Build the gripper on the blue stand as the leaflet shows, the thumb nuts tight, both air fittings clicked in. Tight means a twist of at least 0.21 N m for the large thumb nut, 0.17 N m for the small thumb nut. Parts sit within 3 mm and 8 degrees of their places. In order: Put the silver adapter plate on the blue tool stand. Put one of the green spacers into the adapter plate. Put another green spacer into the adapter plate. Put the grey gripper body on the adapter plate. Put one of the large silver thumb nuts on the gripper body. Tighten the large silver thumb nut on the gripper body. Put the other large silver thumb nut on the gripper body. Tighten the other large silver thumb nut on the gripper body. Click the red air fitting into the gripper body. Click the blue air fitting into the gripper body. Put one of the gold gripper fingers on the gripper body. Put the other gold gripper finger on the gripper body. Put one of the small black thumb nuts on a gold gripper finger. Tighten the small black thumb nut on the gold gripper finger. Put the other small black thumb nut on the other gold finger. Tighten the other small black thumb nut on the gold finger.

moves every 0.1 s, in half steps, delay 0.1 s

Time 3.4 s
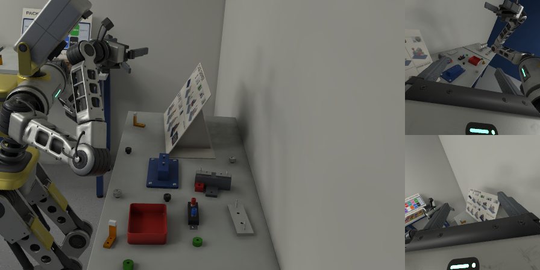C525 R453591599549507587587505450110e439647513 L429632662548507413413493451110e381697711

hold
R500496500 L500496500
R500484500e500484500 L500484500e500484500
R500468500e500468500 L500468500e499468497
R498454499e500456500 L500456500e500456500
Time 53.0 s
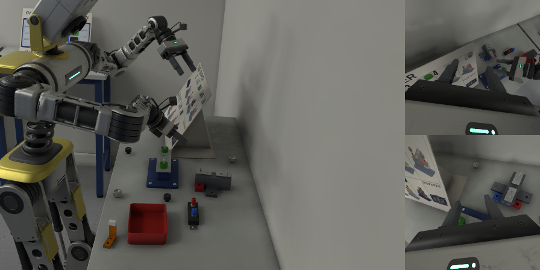C525 R499673610563567539551502414053e461622518 L498626656559567455440500420062e422640707

R590510437496552507500
R586522439498552508505
R579538444499550506500
R568546451497546505500
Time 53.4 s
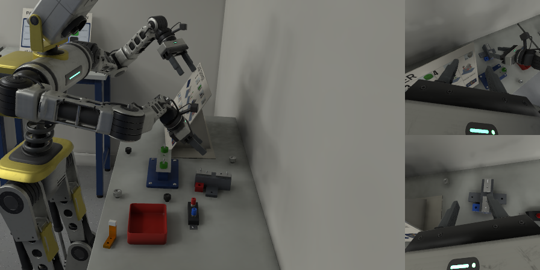C525 R520677596569571509511502401064e461624523 L498626656559567455440500420062e422640707

R546542464497536505500
R527532477498524503500
R513518489497512501500
R504506498498504499503
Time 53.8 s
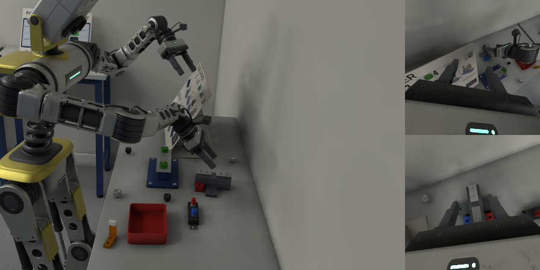C525 R527684590568573495492500400064e461627528 L498626656559567455440500420062e422640707

hold
R500500500
hold
R500500500
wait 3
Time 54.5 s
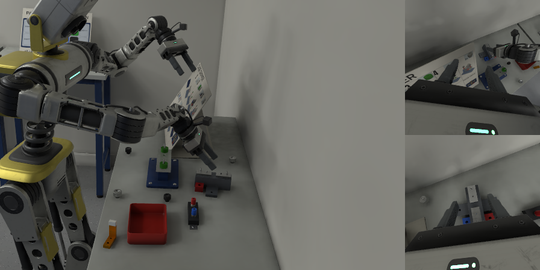C525 R527684590568573494491500400067e461628529 L498626656559567455440500420062e422640707

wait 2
R504520500
R507542500
R507558500
R507558500500498500500
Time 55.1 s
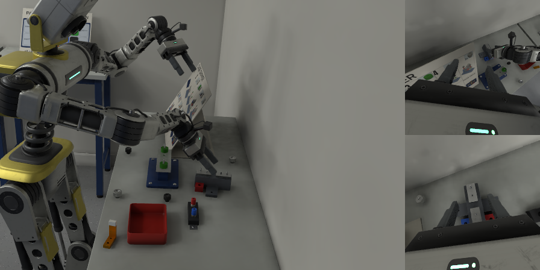C525 R528692590568573494491500400067e460632531 L499626656559567455440500420062e422640707

R504546500
R503532499
R502524501
R500520500
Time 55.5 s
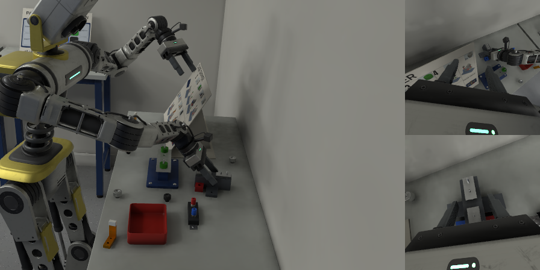C525 R529699590568573494492499400067e459635533 L498626656559567455440500420062e422640707

R500512500
R500504500
hold
R500500500500500500460
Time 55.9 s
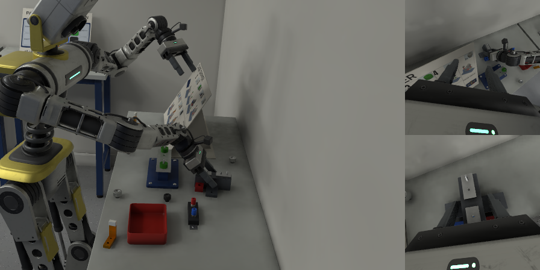C525 R529701590568573494492500400067e458637534 L498626656559567455440500420062e422640707

R500500500500500500460
R500500500500500500460
R500500500500500500490
R500500500500500500490
R500500500500500500490
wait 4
R497476501
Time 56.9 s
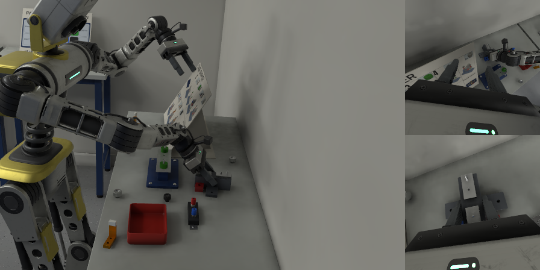C525 R529701590568573494492500400042e458637534 L498626656559567455440500420062e422640707

R494448503
R484414507501496498500
R471396511501494498500
R459394515501494498500
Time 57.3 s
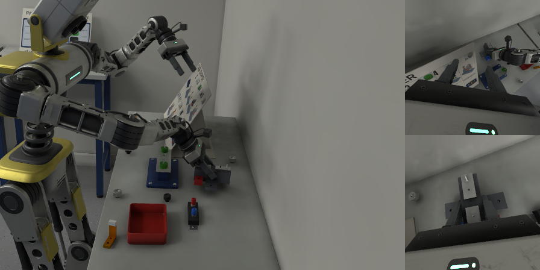C525 R527692591568573495493500400042e460632531 L499626656559567455440500420062e422640707

R447402520500494500500
R427426527500494500500
R412448532499492497500
R401474535499492497500
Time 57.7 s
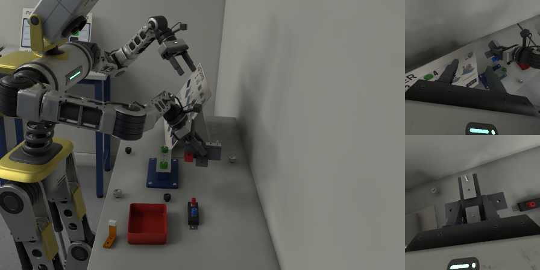C525 R516673595568574499498500400042e461623526 L499626656559567455440500420062e422640707

R398490536500494500500
R398508536500494500500e500504528
R408518532500494500500
R436524523
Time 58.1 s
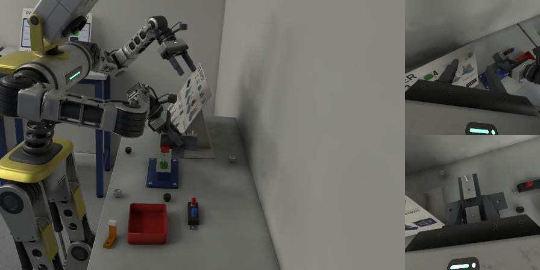C525 R492672602568573502504499400042e462624531 L499626656559567455440500420062e422640707

R464524514
R485514505
hold
hold
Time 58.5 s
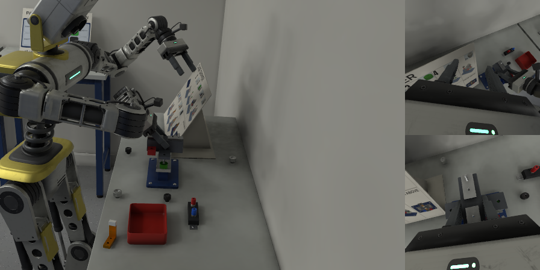C525 R485677605568573503505499400042e461626533 L499626656559567455440500420062e422640707

hold
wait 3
R499498502
R499502502499500497500
R496506502
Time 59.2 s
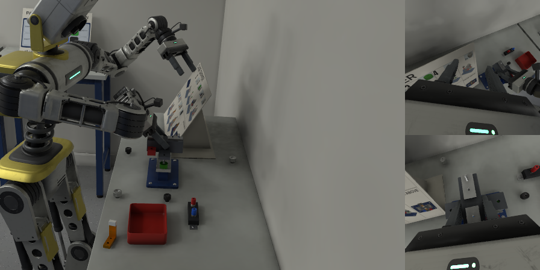C525 R485677605568573503505499400042e461626534 L499626656559567455440500420062e422640707

R497508501
R497506501
R498506499
R498508499
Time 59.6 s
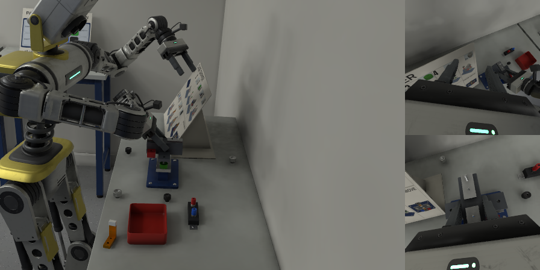C525 R485679605569573502505499400042e461627534 L499626656559567455440500420062e422640707

R500508500
R499506502
R497506501
R497504501
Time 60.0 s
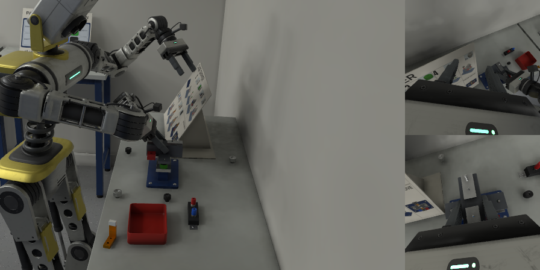C525 R485681605569573502505499400042e461628534 L499626656559567455440500420062e422640707

hold
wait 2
R500500500500500500514
hold
hold
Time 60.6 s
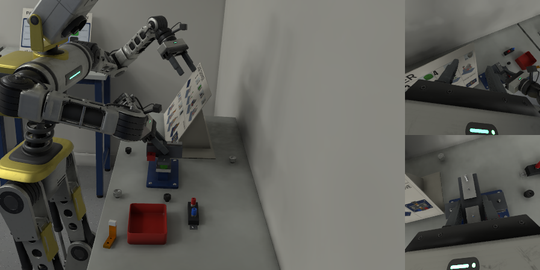C525 R485682605569573503505499400053e460629534 L499626656559567455440500420062e422640707

hold
hold
hold
R498476499
R500450496
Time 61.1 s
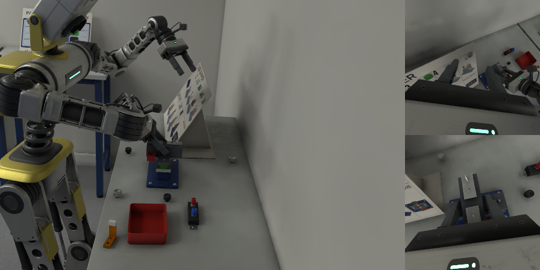C525 R485682605569573502505499400056e460629534 L498626656559567455440500420062e422640707

R500432479502502501500
R500430456502506501500
R502450425501512503500
R503474400500514504500
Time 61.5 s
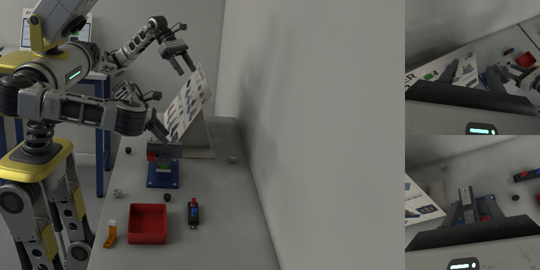C525 R485668599568573501502500400056e462622529 L498626656559567455440500420062e422640707

R502490388501516505500
R501492387501518505500
R499492386500518504500
R501490387500518504500
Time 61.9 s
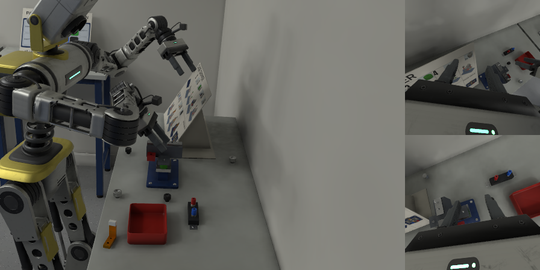C525 R485665575565576494490501401056e459620510 L498626656559567455439500420062e422640707

R501492387500516507500
R501492387500516507500
R500492389500518504500
R500490389500518504500
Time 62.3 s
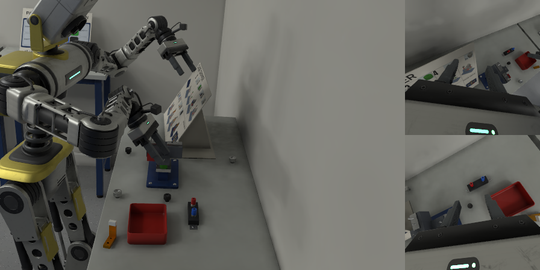C525 R485663548560578486476501403056e447617484 L498626656559567455439500420062e422640707

R500490389501518505500
R500490389501516505500
R500492392500516504500
R500492401500516504500
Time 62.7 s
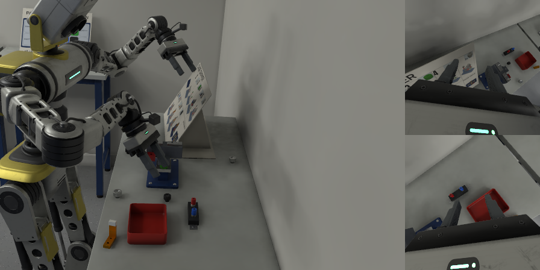C525 R485661527556581480466501406056e434615471 L498626656559567455439500420062e422640707

R498494423500512504500
R501496447501508503500
R502498473
R501498491
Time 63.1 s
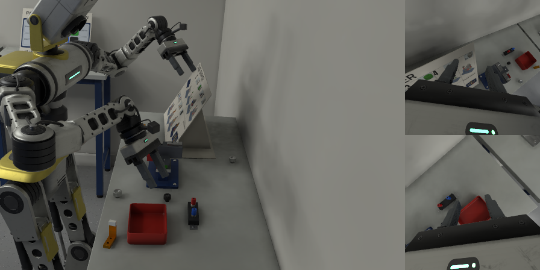C525 R485660513552582477459500409056e421614463 L498626656559567455440500420062e422640707

hold
hold
hold
B500500508
B500500523
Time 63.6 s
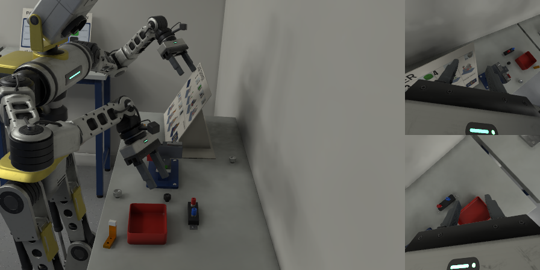C525 R486660513552582477459500409056e421614463 L498626656559567455440500420062e421640707

L499500502 B500500539
R501500503 B500500552
L499500502 B500500563
R502500501 L499500502 B500500569
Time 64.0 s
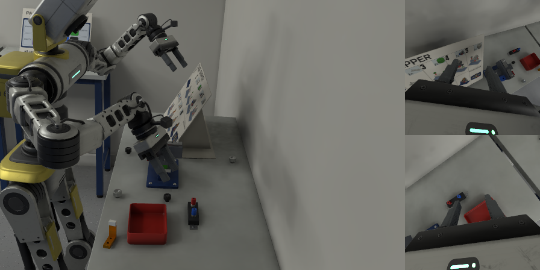C525 R494660526555582483471500404056e433614467 L489626670564567463450500413062e409640710

B500500571
B500500568
L500500500 B500500562
B500500552
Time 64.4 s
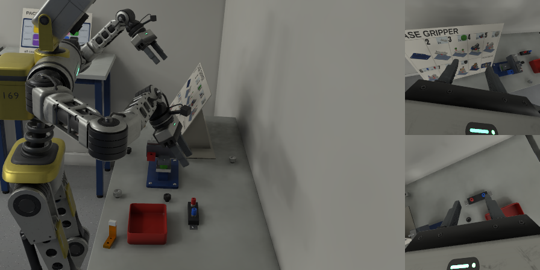C525 R505660552557582496493500400056e462614483 L467626691571567478471500404062e378641712

B500500538
L501500498 B500500522
R499500497
L504500498
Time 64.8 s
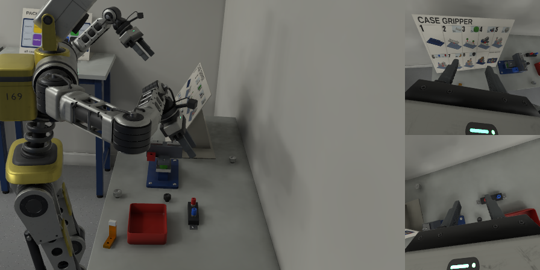C525 R507660561557582500501500400056e469614489 L459626697573567484478500402062e368641711

hold
hold
hold
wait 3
R511508520501494498500
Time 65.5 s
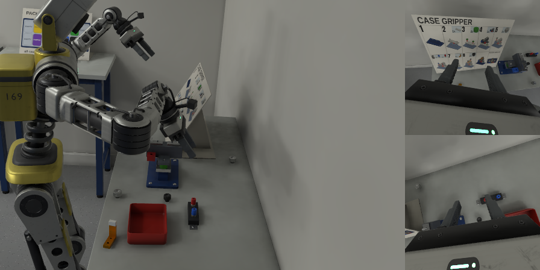C525 R507660561557582500500500400056e469614489 L459626697573567484478500402062e369640711

R524518542503486495500
R536530565503478490500
R544536579504472489497
R548538588507470488500
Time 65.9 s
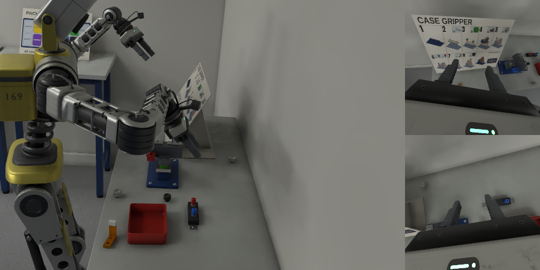C525 R512663569560580507510502400056e472616493 L459626697573567484478500402062e369640711

R549540591508470486500
R549540591508468486500
R549540591507468488500
R547540590505468487500
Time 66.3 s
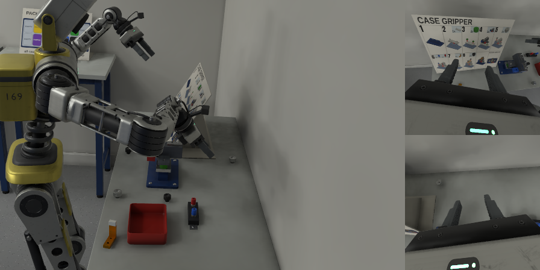C525 R522672588563574524531504405053e478622504 L459626697573567484478500402062e369640711

R546540592506468485497
R546538592508468486500
R547538590507470488500
R547538590507470488500
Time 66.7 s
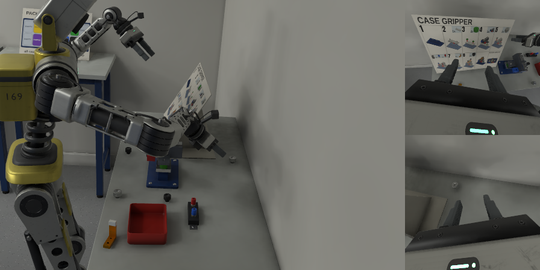C525 R532680607562566542553504415050e481628516 L459626697573567484478500402062e369640711

R546540592507468488500
R545538586507470488500
R540536579505472487500
R529526561506478490500
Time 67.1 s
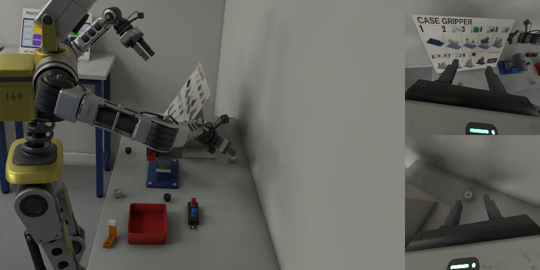C525 R543690628555558559572502431050e483633537 L459626697573567484478500402062e369640711

R521516540504486493500
R512506519502494497500
hold
hold
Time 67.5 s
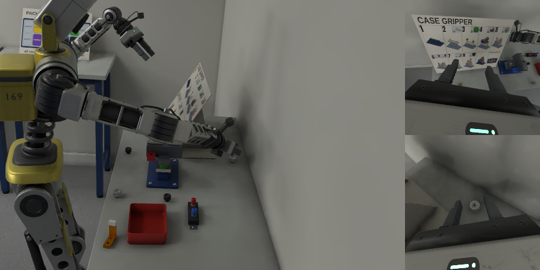C525 R547693636552555566578500438050e482633544 L459626697573567484478500402062e369640711

hold
hold
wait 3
R503516506
R507532511
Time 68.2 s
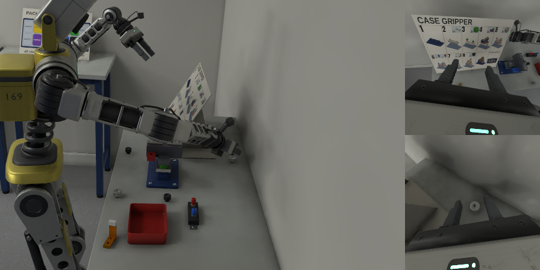C525 R547693636552554566578500438050e482633544 L459626697573567484478500402062e369640711

R506534510
R504528505
R502524501
R501518503
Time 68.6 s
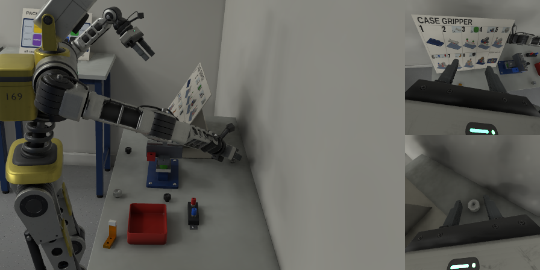C525 R548700638552554566578500438050e481636550 L459626697573567484478500402062e369640711

R502510501
R499504502
hold
R500500500500500500460
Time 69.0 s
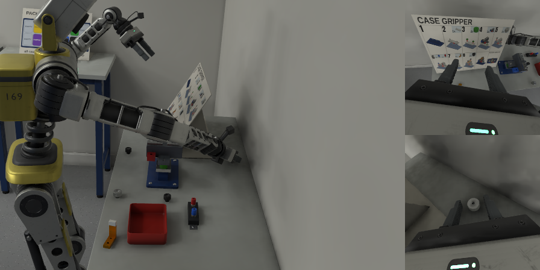C525 R548702638552554566578500438050e480637552 L459626697573567484478500402062e369640711

R500500500500500500460
R500500500500500500460
R498500499500500500490
R500500500500500500490
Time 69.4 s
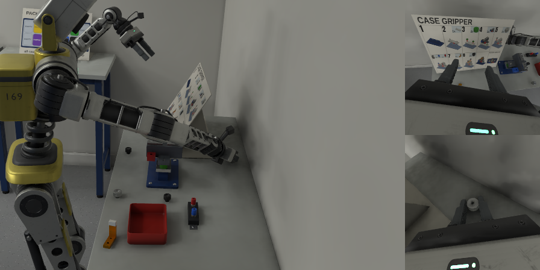C525 R548702638552554566578500438026e480637552 L459626697573567484478500402062e369640711

R500500500500500500490
hold
hold
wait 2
R498476499
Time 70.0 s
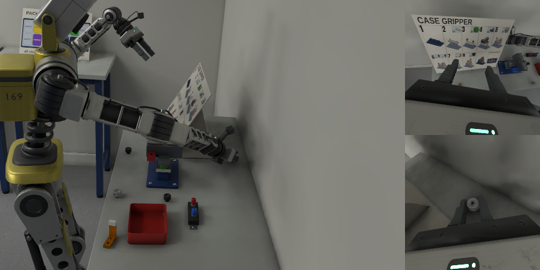C525 R548702638552554566578500438026e480637552 L459626697573567484478500402062e369640711

R496450495500498500500
R487420490
R479406485500496500500
R473396482500494500500
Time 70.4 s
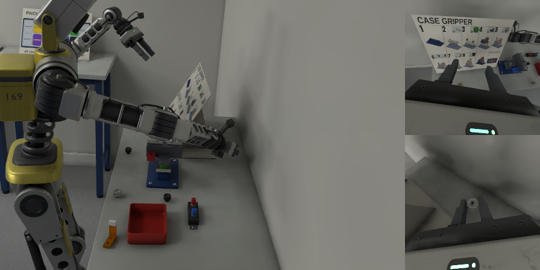C525 R547692637552554566579500438026e483632546 L459626697573567484478500402062e369640711

R472396481500494500500
R463400476499494502500
R452408467499492502500
R436428456500492500500
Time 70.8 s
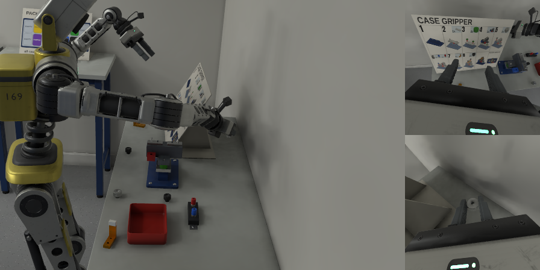C525 R540670633550554568581500441026e486617533 L459626697573567484478500402062e369640711

R423450446500494500500
R414474441500494500500
R412490437502494501500
R410500436501494503500
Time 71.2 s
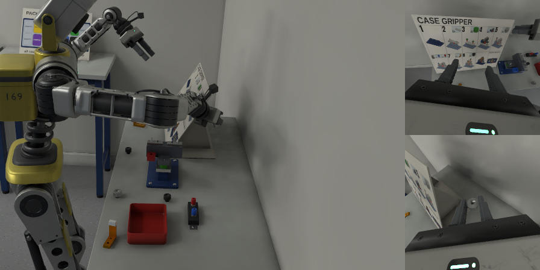C525 R523658620546554570584499446026e481611511 L459626697573567484478500402062e369640711

R410502436499494502500
R407504437500492500500
R409512438500492500500
R413528438499494502500
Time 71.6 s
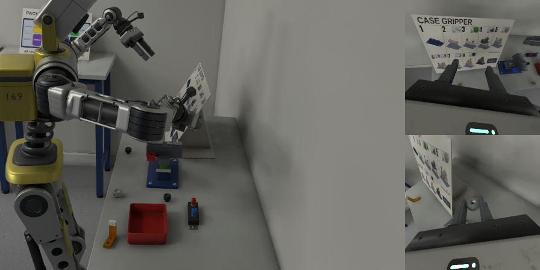C525 R503658606543554573586500449026e473613494 L459626697573567484478500402062e369640711

R417544443499494502500
R430564453499494502500
R445574463
R466564475500496500500
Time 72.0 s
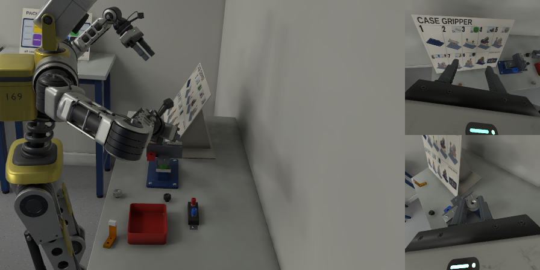C525 R489667596540554574588500453026e466619485 L459626697573567484478500402062e369640711

R480546486
R491526495
hold
hold
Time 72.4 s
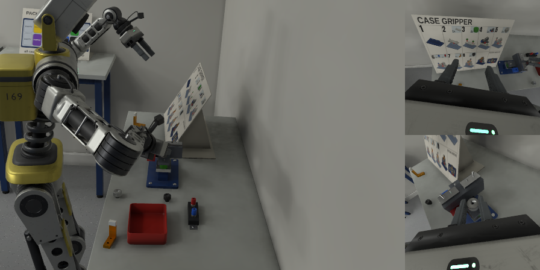C525 R484677592539554575589500454026e462625483 L459626697573567484478500402062e369640711

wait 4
R503502499
R504504498
R503508495
R502510497
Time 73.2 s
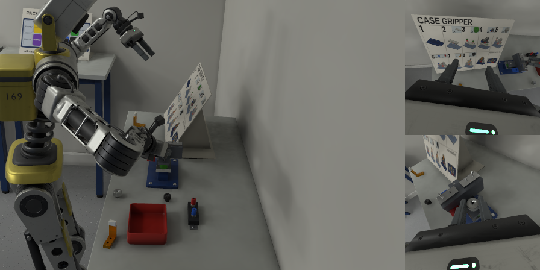C525 R484678592539554575589500454026e461625482 L459626697573567484478500402062e369640711

R500510500
hold
R500500500
hold
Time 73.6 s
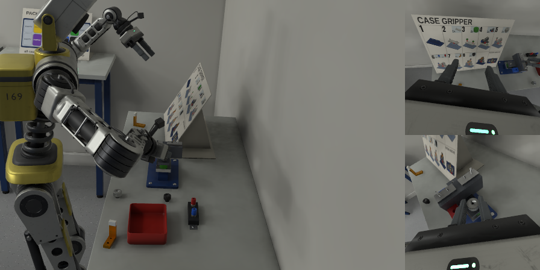C525 R484679592539554574589500454026e462626483 L459626697573567484478500402062e369640711

hold
R500498500500500500510
R500498500500500500509
hold
hold
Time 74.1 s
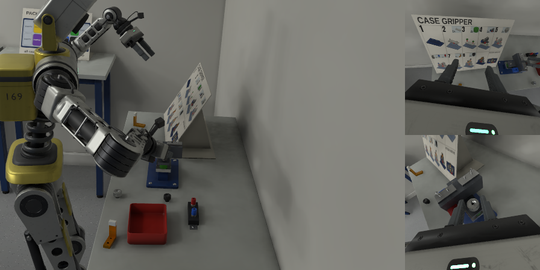C525 R484679592539554574589500454035e462626483 L459626697573567484478500402062e369640711

R500502500493500505500
R499502502480500511500
R499502502469500517500
R499504502467500518500
